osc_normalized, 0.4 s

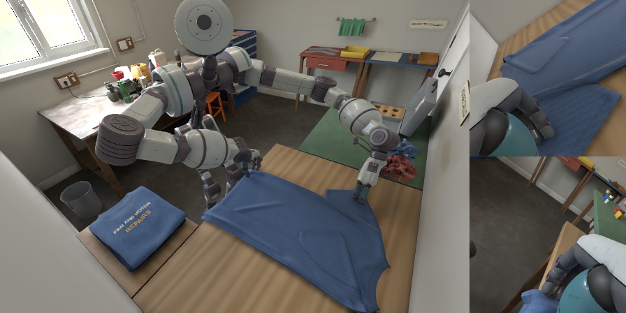R 439 -21 20, 0 1 -100, -28 96 1, 42, tips 21 27 152, 30 88 154, 6 91 154. L 871 226 22, 1 -3 -100, -36 93 -3, 41, tips 21 -28 152, 30 -88 154, 6 -90 154. Base. Camera 1077 -550 797, -64 44 -63, 61 78 -8

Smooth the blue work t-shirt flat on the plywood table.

[0.009, -0.032, 0.003, 0.000, 0.000, 0.000, 1.00, 0.007, 0.108, -0.030, 0.000, -0.082, -0.019, 0.000, -0.070, -0.009, 0.012, -0.027, -0.001, 0.000, 0.000, 0.000, 1.00, 0.008, -0.113, -0.032, -0.003, 0.094, -0.020, 0.000, 0.071, -0.011, 0.000, 0.000, 0.000]
